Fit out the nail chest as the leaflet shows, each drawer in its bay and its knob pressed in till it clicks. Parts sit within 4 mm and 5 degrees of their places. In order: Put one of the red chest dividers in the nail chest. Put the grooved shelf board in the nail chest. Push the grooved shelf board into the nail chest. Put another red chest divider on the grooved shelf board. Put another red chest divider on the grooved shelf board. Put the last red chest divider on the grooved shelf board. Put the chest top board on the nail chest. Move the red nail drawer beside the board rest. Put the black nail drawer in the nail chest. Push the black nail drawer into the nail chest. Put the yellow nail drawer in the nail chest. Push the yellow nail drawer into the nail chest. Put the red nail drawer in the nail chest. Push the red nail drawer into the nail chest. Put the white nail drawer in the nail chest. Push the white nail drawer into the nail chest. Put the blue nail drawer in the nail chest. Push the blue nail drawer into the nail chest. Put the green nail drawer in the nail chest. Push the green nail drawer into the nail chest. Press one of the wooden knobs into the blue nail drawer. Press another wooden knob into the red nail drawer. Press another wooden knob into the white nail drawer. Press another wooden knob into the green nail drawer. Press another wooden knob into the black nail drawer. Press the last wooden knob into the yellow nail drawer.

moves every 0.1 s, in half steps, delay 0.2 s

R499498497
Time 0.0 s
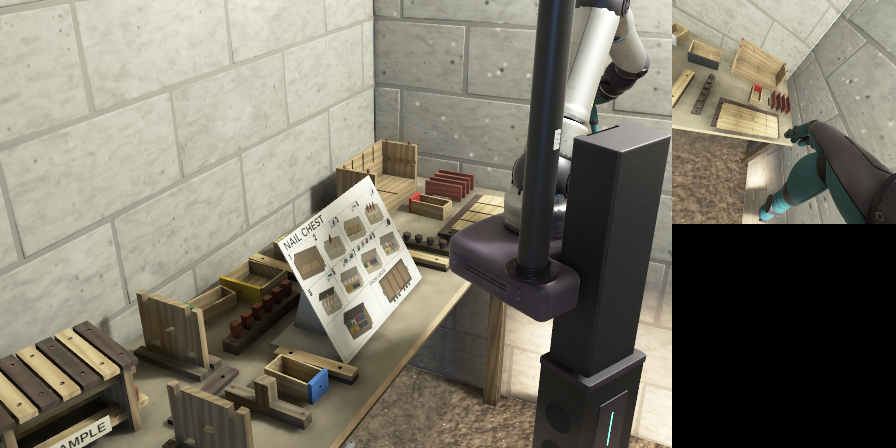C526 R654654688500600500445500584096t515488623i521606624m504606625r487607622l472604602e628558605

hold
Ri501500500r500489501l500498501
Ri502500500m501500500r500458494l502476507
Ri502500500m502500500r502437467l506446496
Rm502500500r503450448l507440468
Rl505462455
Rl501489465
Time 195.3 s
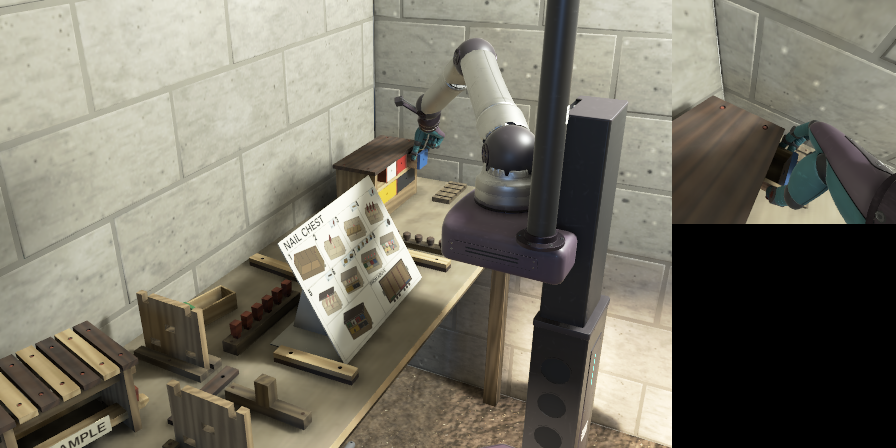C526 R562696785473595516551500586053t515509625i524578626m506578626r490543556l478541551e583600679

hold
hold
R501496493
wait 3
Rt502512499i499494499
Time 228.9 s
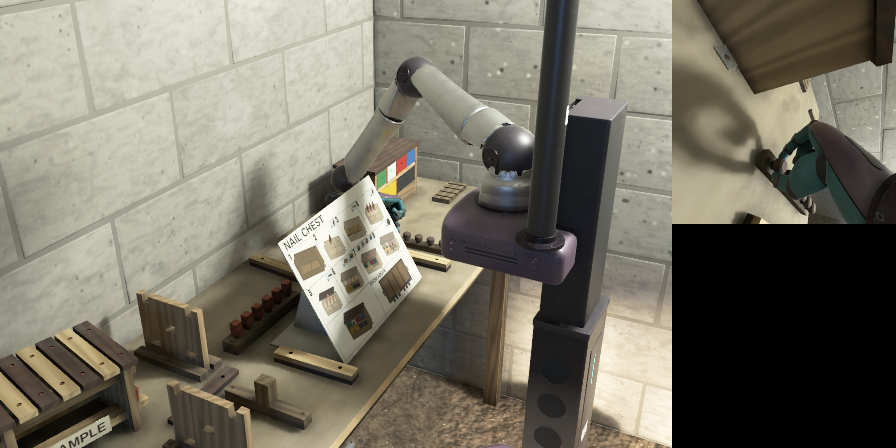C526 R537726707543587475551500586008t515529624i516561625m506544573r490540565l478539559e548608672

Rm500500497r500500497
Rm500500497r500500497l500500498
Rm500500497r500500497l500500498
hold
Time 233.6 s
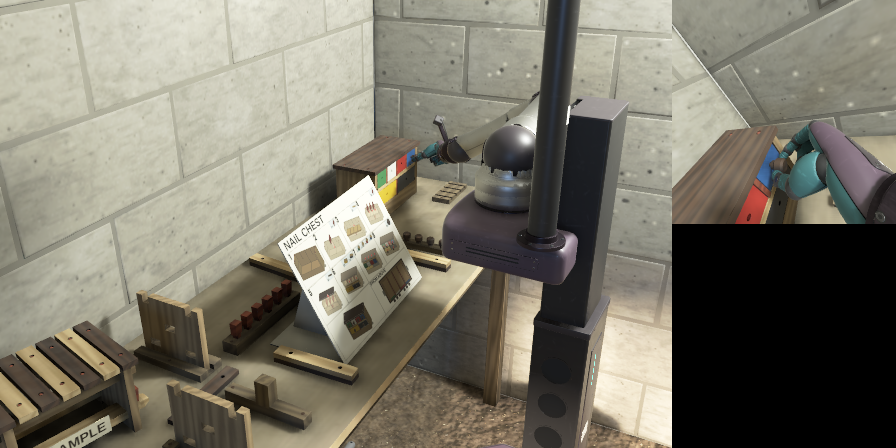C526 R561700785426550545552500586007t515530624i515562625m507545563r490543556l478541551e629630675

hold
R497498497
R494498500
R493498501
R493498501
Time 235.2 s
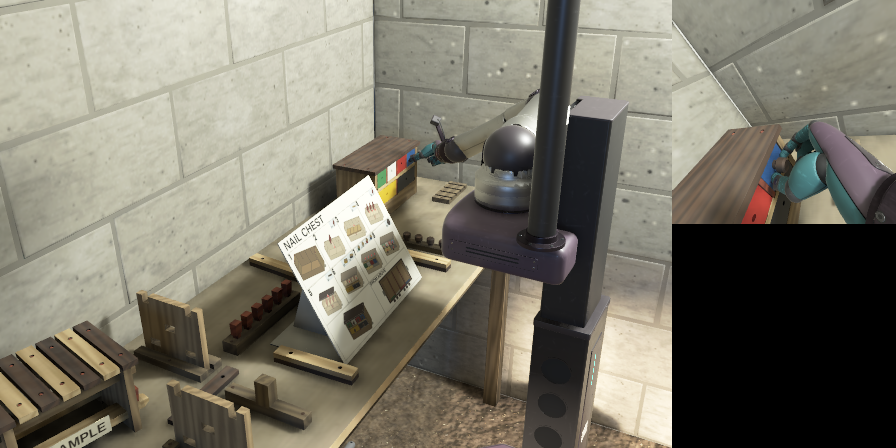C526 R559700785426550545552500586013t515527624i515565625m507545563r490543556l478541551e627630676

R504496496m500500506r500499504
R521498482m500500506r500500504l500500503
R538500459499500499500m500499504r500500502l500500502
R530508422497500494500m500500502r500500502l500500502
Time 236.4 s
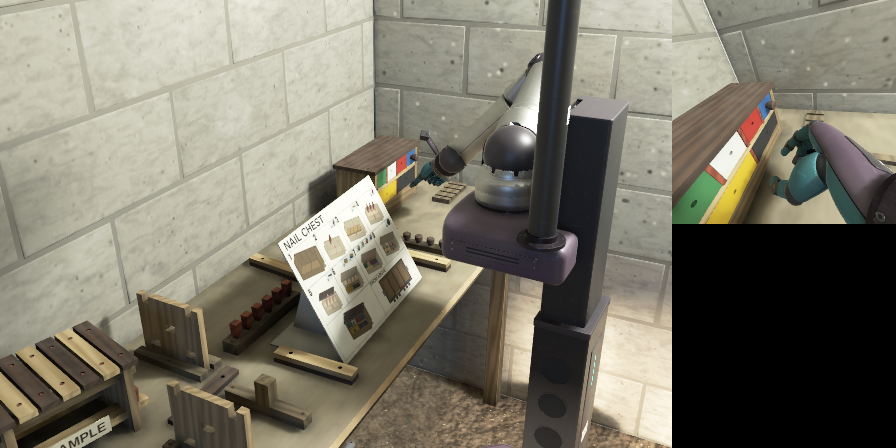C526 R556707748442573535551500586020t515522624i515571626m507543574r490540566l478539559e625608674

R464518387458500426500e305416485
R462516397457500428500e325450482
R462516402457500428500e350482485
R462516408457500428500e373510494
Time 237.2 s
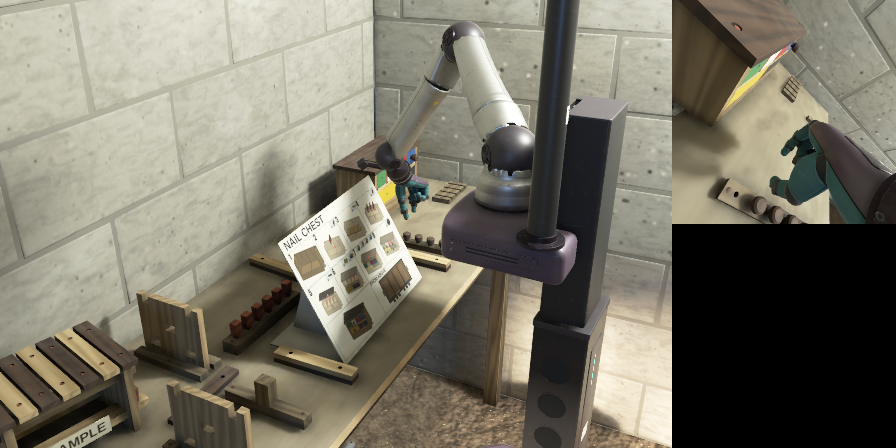C526 R548715713514599493551499586020t515522624i515571626m507543574r490540566l478539559e574588673

R482512453475500460500
R489506472485500476500
hold
R500500494
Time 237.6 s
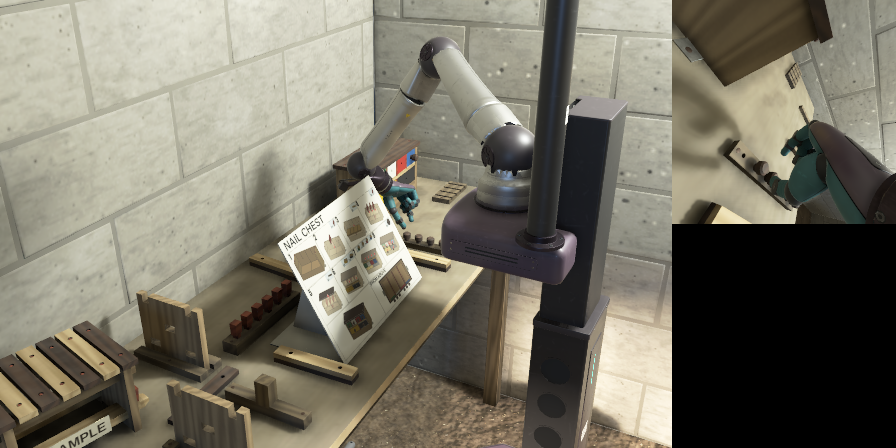C526 R545717703540588476551500586020t515522624i515571626m507543574r490540566l478539559e561597674

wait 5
R501500501
hold
hold
hold
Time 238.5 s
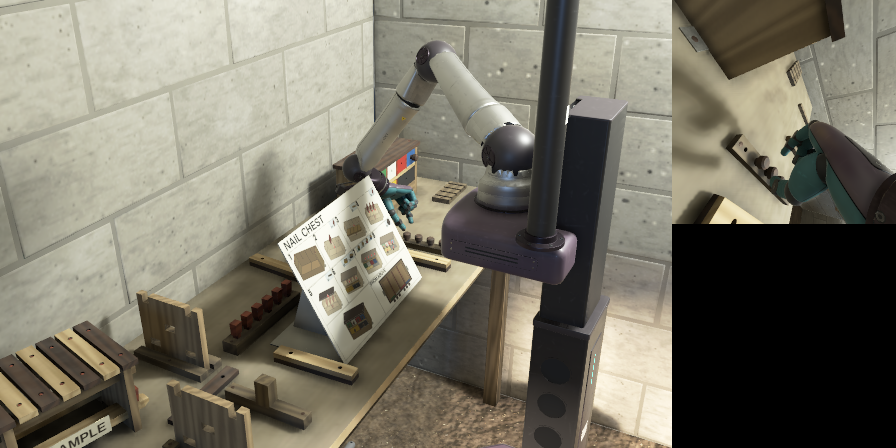C526 R544718702543587475551500586020t515522624i515571626m507543574r490540566l478539559e559599674

hold
R501516499
R501534499
R503548497
R501548499
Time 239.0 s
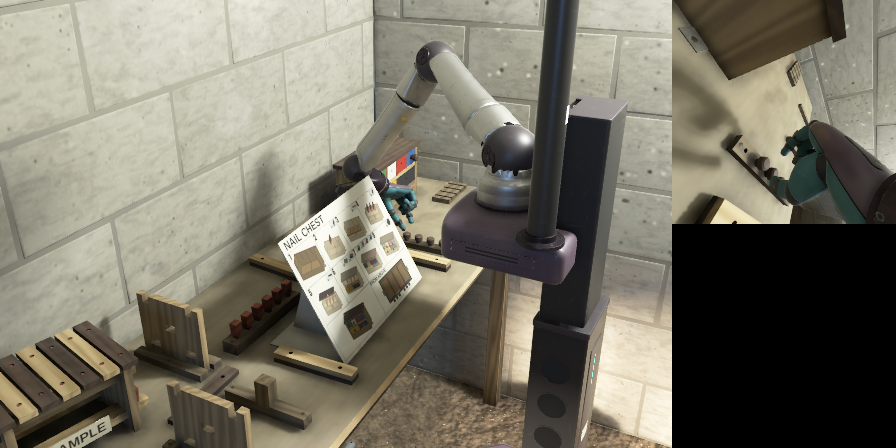C526 R544718703543587475551500586020t515522624i515571626m507543574r490540566l478539559e559600674

R501534499
hold
hold
Rt500504501i500495500
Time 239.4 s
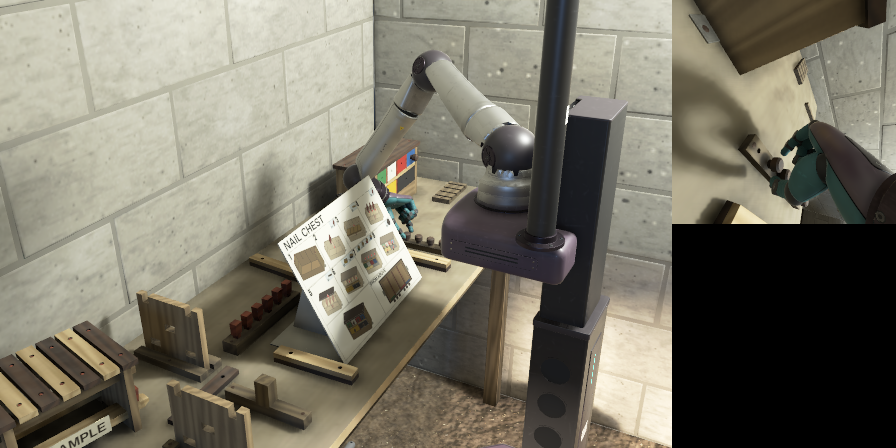C526 R544726703543586474551500586020t515522624i515571626m507543574r490540566l478539559e557606676

hold
Rt500504500i500494500
Rt500505500i500494500
Rt500505500i500494500
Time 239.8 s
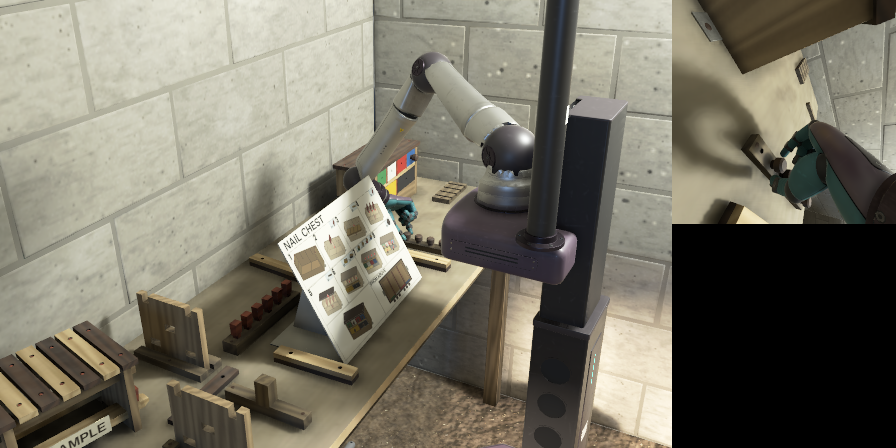C526 R544726703543587475551500586016t515525625i515568626m507543574r490540566l478539559e557606676

Rt500505500i501494500
Rt500501499i500497499
Rt500507498i501492497m500500499r500500499l500500499
Rt501514496i502486495m500500497r500500497l501500497
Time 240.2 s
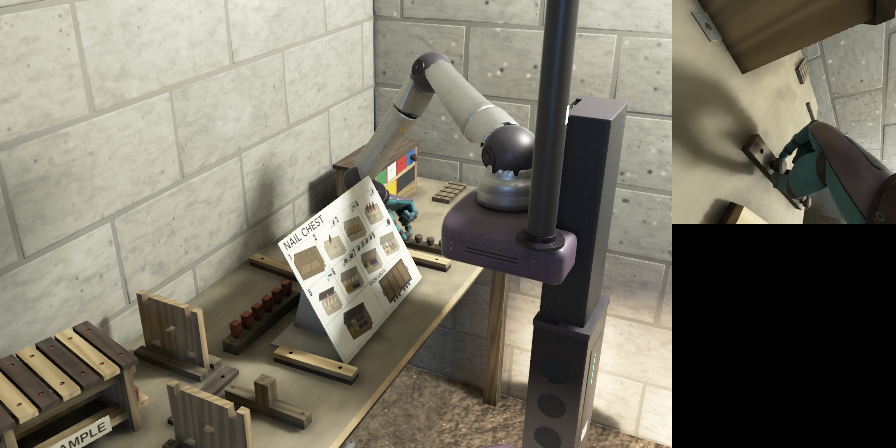C526 R544726703543587475551500586009t515529625i515563626m507543574r490540566l478539559e557606676

Rt502518494i503483494
Rm500500497r500500497l501501497
Rt502517495m500500497r500500497
Rm500500497l500500498
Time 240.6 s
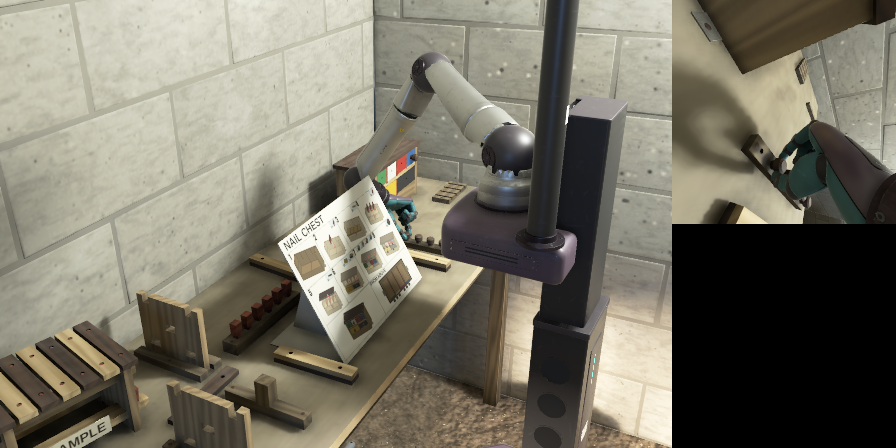C526 R545726703543587475551500586007t515530624i515561625m507543572r490540563l479539557e557606676

Rm500500497r500500497l500500498
hold
Rm500500497r500501497l500501498
hold
R501484499m500500497l500501498
R503458500501502501500m500500497r499501499
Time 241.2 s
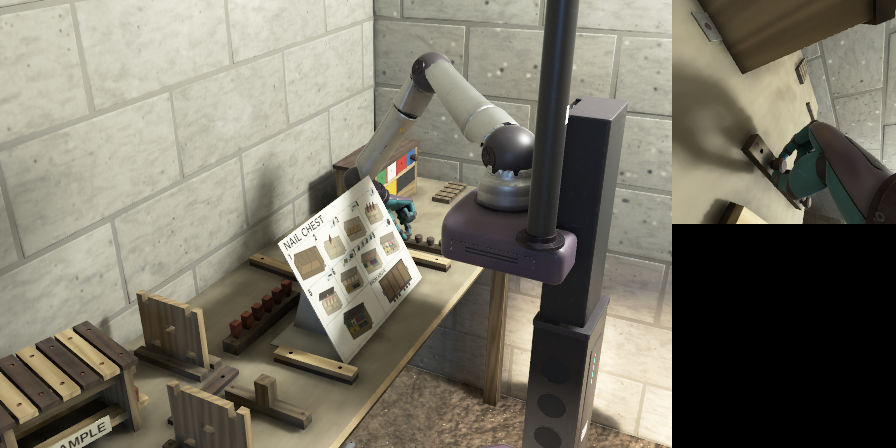C526 R544726703543587475551500586007t515530624i516561625m507544567r490540558l479541553e557606676

R507436516508502514500
R517430540520502531500m500501498r500501499
R527434564529500550500
R534440579536500560500
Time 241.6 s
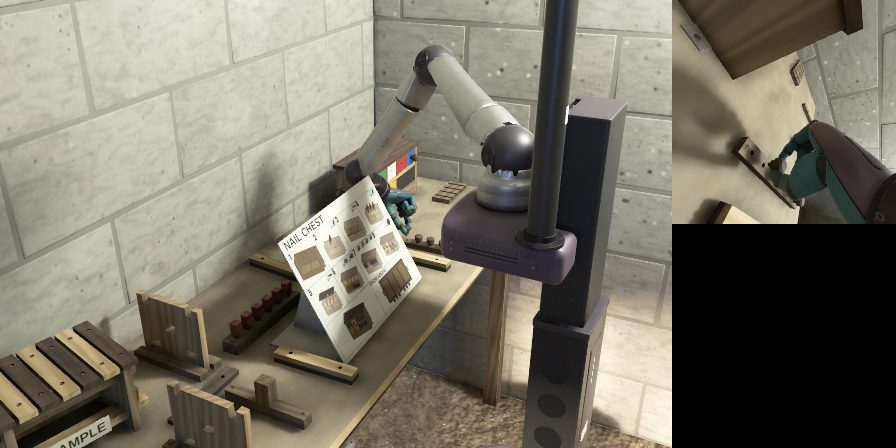C526 R545722703542588475551500586007t515530624i516561625m507544563r490541557l478541551e559602675

R535446586541500567500r499502499e605422481
R535448589541500570500e605436481
R535450589542500571500e606454485
R535452589542500571500e615474491
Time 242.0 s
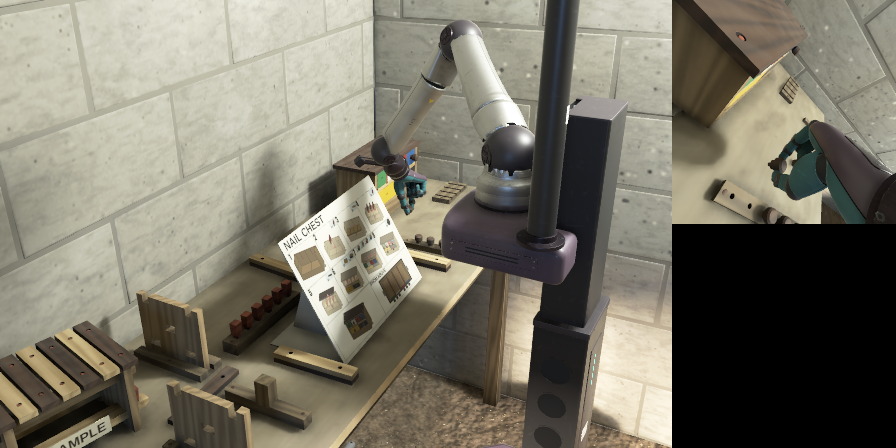C526 R548711718509599496551499586007t515530624i516561625m507545562r490543556l478541551e573587672

R535454586542500571500e634502499
R533458585541498572500e661536507
R532460589541498572500e685572508
R531462596542498571500e697612505
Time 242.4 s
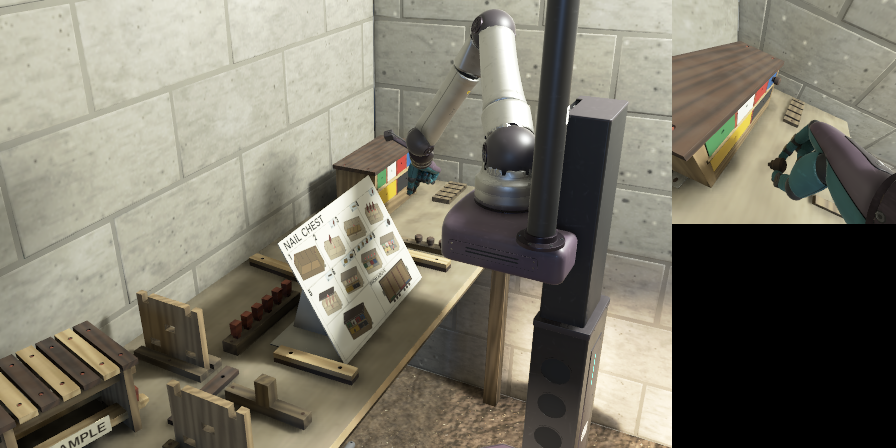C526 R553704733471594519552499585007t515530624i516561625m507545562r489543556l478541551e591582670

R526472609542500568500
R522490622538502561500
R519506619531502551500
R514516602524502538500
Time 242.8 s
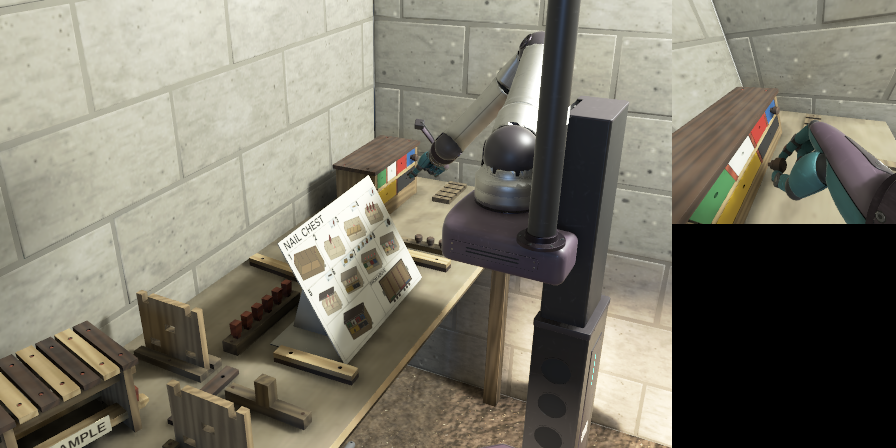C526 R555698750439571536551500586007t515530624i516561625m507545562r489543556l478541551e620596672

R509516572517502526500
R507510541
hold
hold
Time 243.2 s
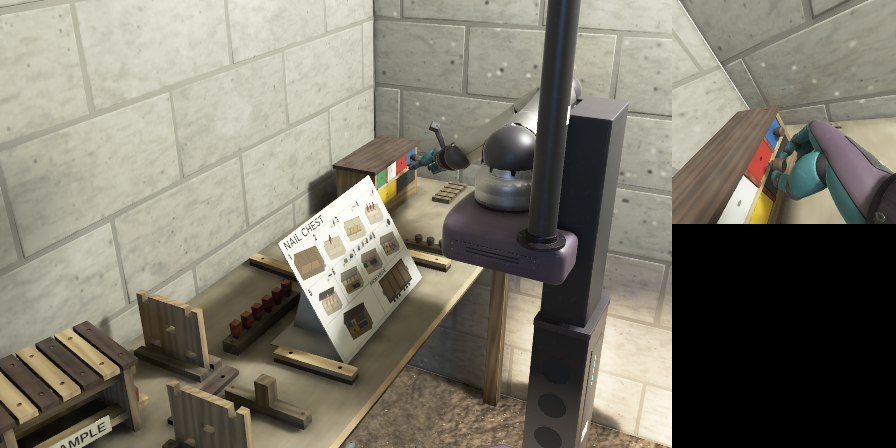C526 R557699766427552544551500586007t515530624i516561625m507545562r489543556l478541551e633620672

hold
hold
R486496506500498500500
R474492511500496500500
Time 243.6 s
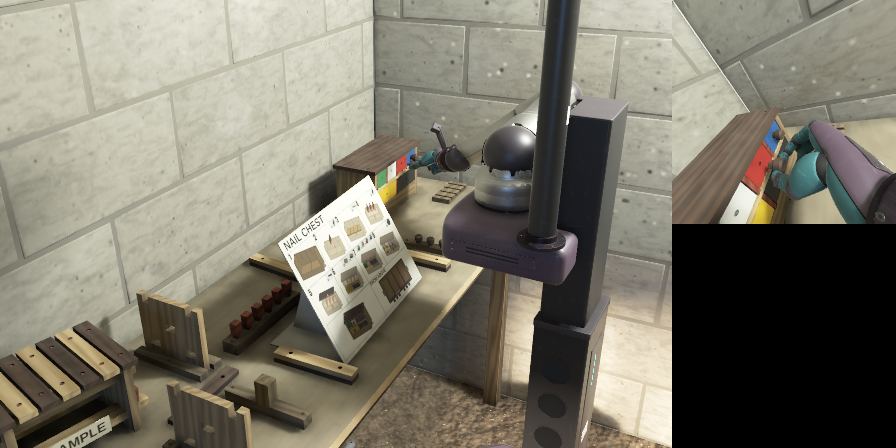C526 R557700767426550545552499585007t515530624i516561625m507545562r489543556l478541551e634624672

R472496514
R479502513501496499500
R487506510
R490504507
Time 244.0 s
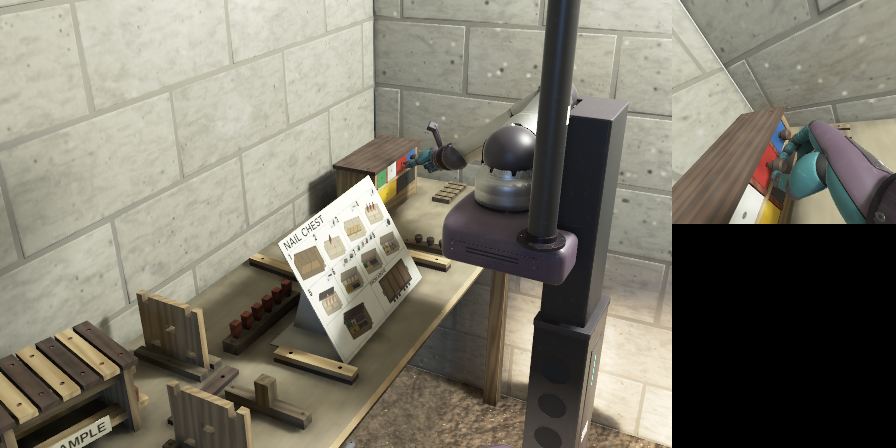C526 R554699769425550544550499586007t515530624i516561625m507545562r489543556l478541551e632624673

R493500501500500500500
R496498499
hold
hold
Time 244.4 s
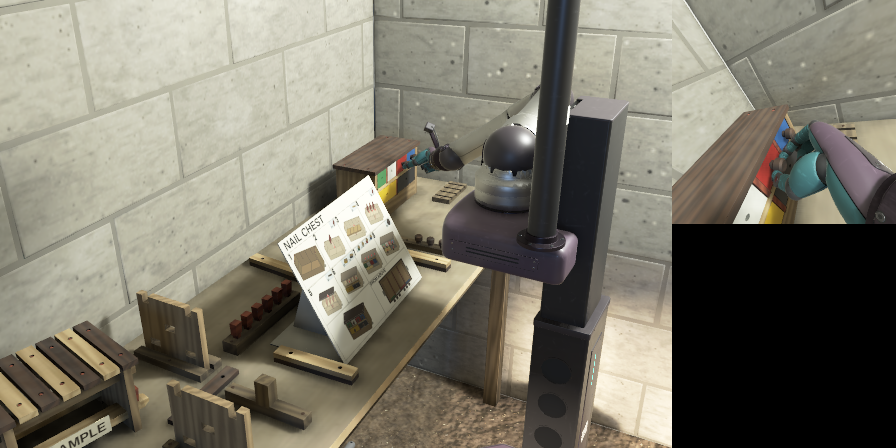C526 R552700770425550543550499587007t515530624i516561625m507545562r489543556l478541551e630625674

hold
hold
hold
R500496497
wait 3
R499498499
R494498500
R493498501
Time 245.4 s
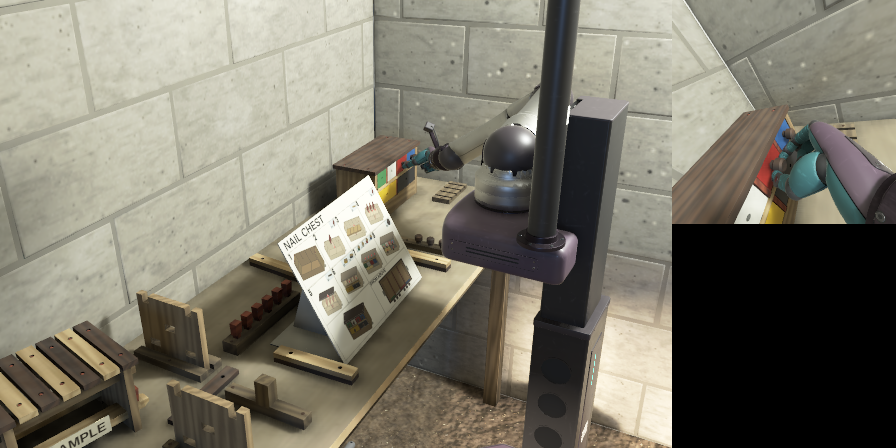C526 R552700770425550544550499587007t515530624i516561625m507545562r489543556l478541551e630625674

R493498501
hold
hold
hold
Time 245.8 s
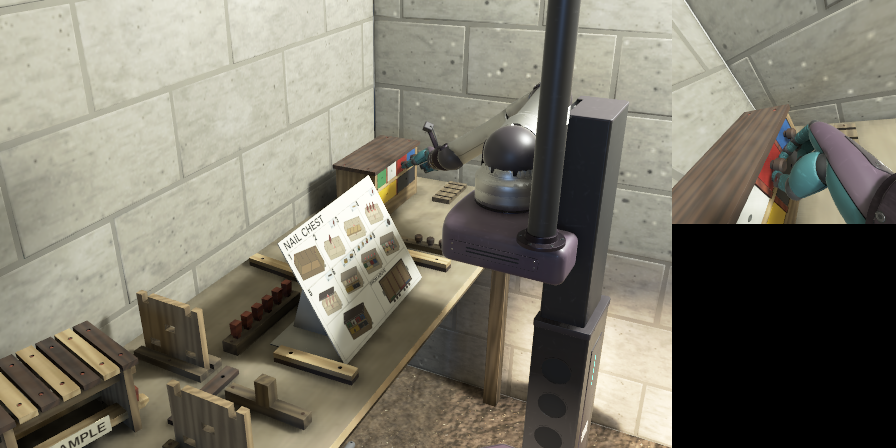C526 R552700771425550544550499587007t515530624i516561625m507545562r489543556l478541551e629625675

Rt502513497i502488496
Rt501504499i501496499
Rt500499500i500501500
Rt500497500i500503500
Rt500495500i500505500
Rt500492500i499509500m500499505r500498504l500499502
Rt500496500i499507500m500498507r500499503l501498505
Rm499498507r500498507l500499504
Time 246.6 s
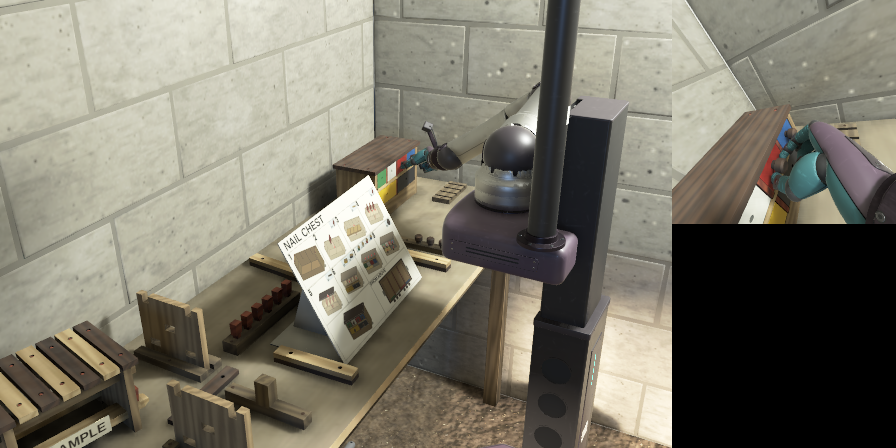C526 R551700771425550544550499587013t515526624i516565625m507545562r489543556l478541551e629625675

R504498496m499500506r500500504
R521498482499500499500m500501505r500500504l500500502
R538500465497500494500r500500502
R536504437489502480500m500501502r500500502l501500502
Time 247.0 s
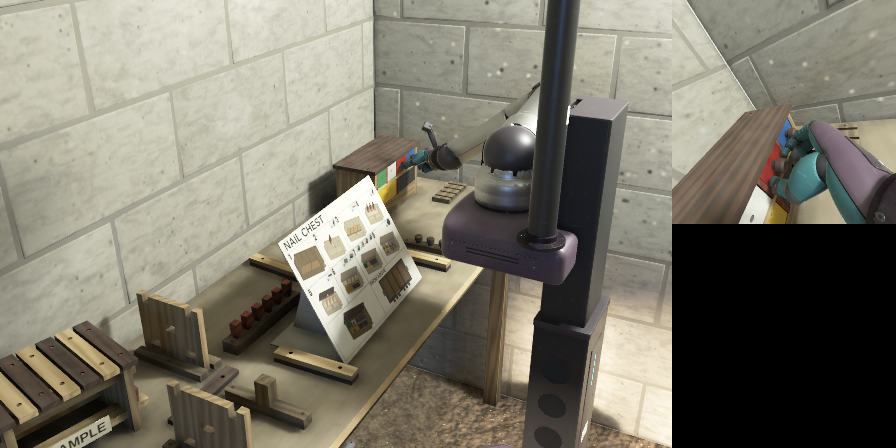C526 R551700771425550543550499587019t515522624i515572625m506542571r490541562l478540556e629625675

R520510412478504463500r500500502
R501516395468506448500l501500502e381332511
R492520387461510438500r500499501e335326506
R491522383458512432500
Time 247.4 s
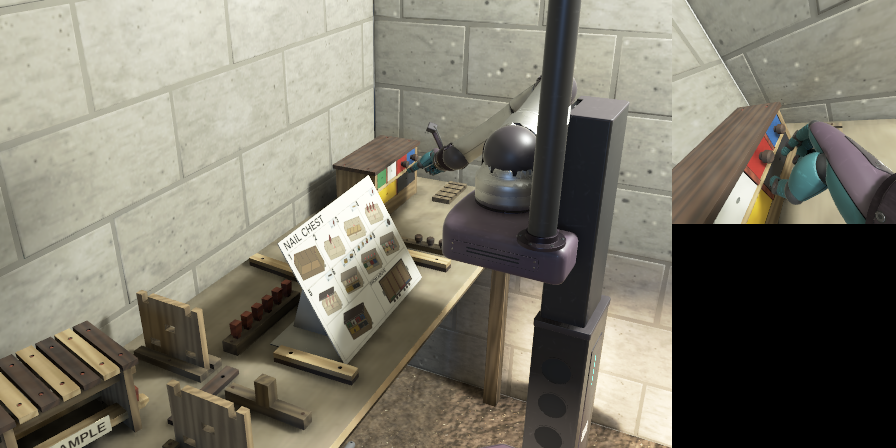C526 R556701763430558541550499586020t515522624i515572625m506544574r490541565l478540558e629616673

R489520381458512432500l500499501
R488520383458510432500e302404471
R485520383457510433500e328438468
R484522381454510433500e360470475
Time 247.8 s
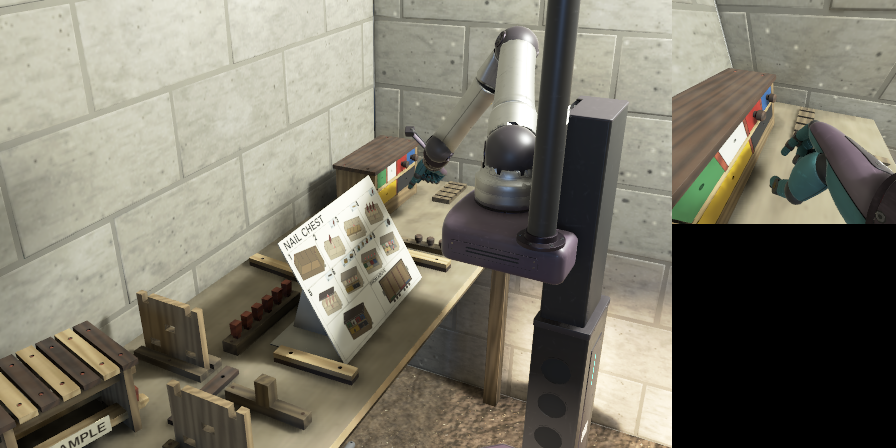C526 R555706747453583530554500584020t515522624i515572625m506544574r490540566l479540559e602590674

R482526380449510435500e390498488
R481530378448510436500e409524500
R481534378448510436500e419544509
R481532384451508439500
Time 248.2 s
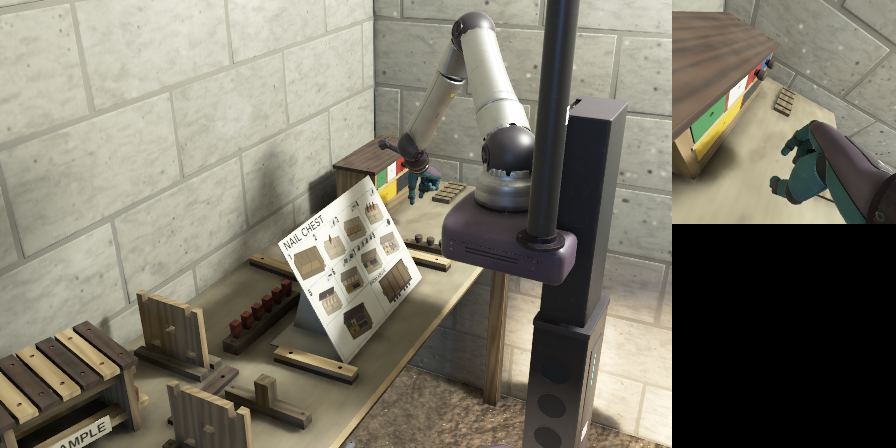C526 R554710726492599507560499580020t515522624i515572625m506544574r490540566l478539560e578583670

R482530394455508446500
R486524412462506456500
R492520432472506466500
R495512458482504479500
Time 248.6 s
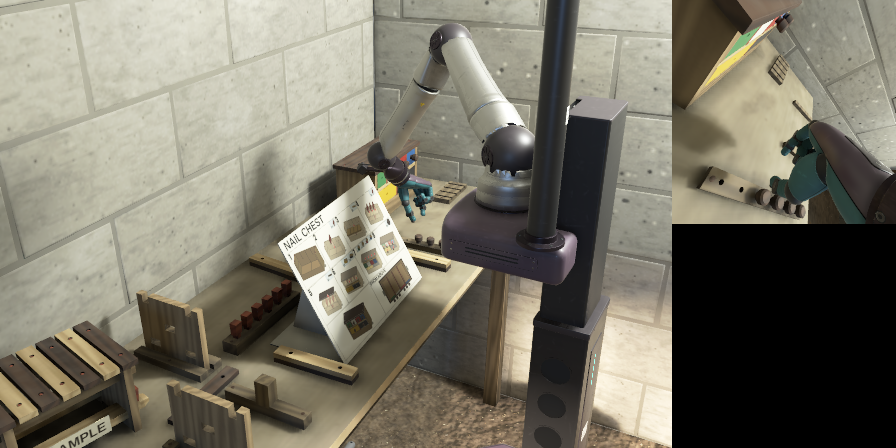C526 R553715707524595480563500577020t515522624i515572625m506544574r490540566l478539560e566590672

hold
R500500492496500496500
hold
hold
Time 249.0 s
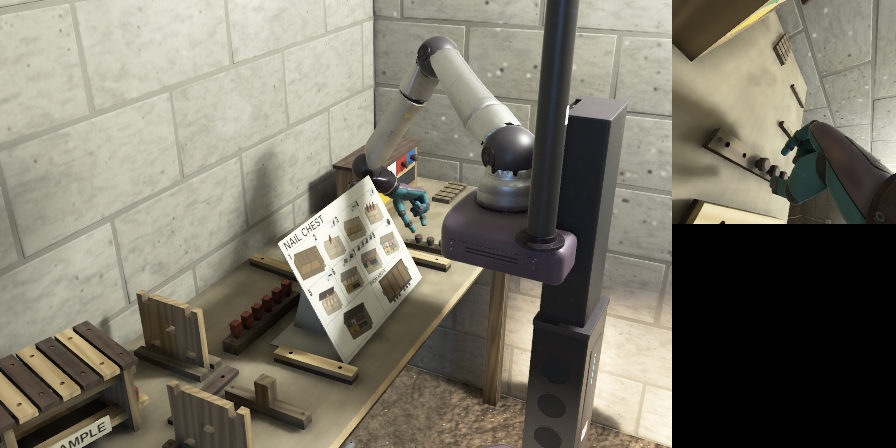C526 R552718698537587468565500576020t515522624i515572625m506544574r490540566l478539560e560597673

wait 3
R501500501
hold
hold
R501500499
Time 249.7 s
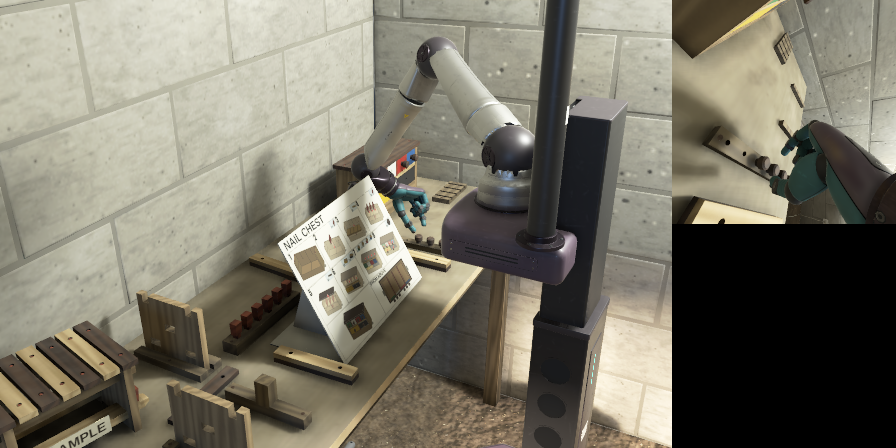C526 R552718698538587467565500576020t515522624i515572625m506544574r490540566l478539560e560597673

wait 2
R503518497
R504534496
R504548496
R503546497
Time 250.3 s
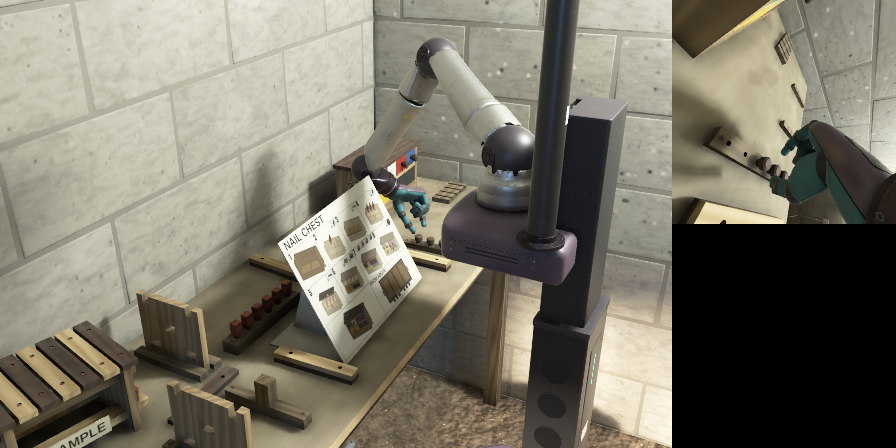C526 R552719698538587467565500576020t515522624i515572625m506544574r490540566l478539560e560597673

R501534499
hold
hold
Rt500505500i500495500
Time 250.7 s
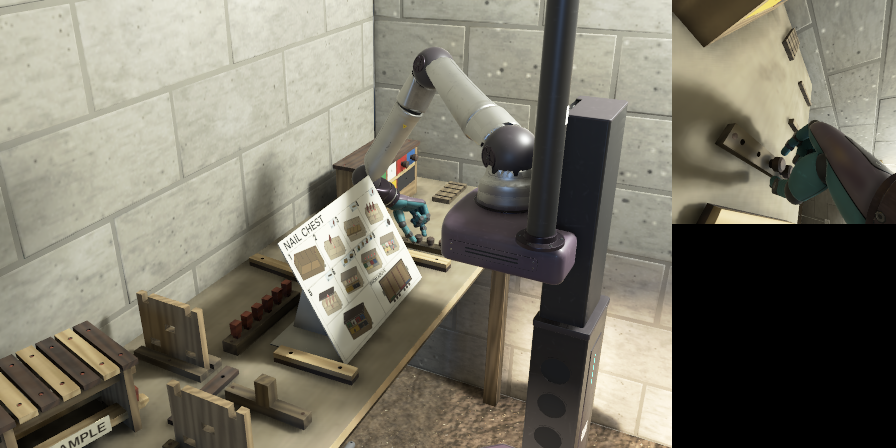C526 R552726698538586467565500576020t515522624i515572625m506544574r490540566l478539560e558603675

hold
Ri500495500
Rt500504500i500495500
Ri500495500
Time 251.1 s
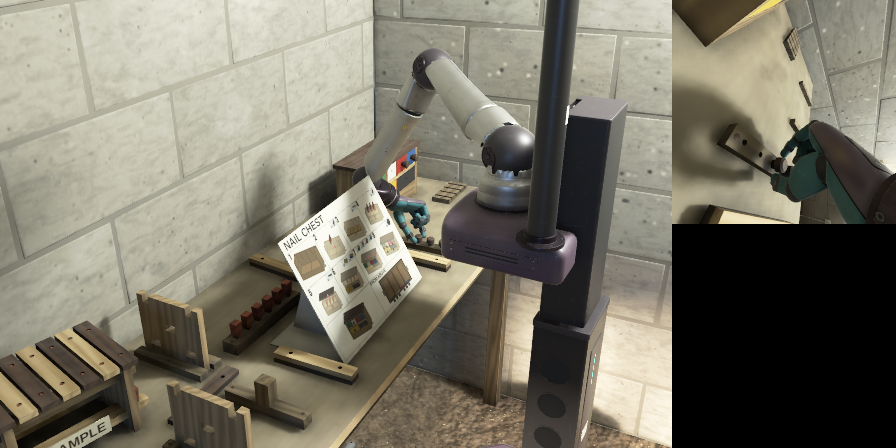C526 R552727698538587467565500576014t515526624i515568625m506544574r490540566l478539560e558604675

Rt500504500i500494500
Rt500504500i501494500
Rt500503499i500496499
Rt501509497i502490496m500500498r500500498l501501498
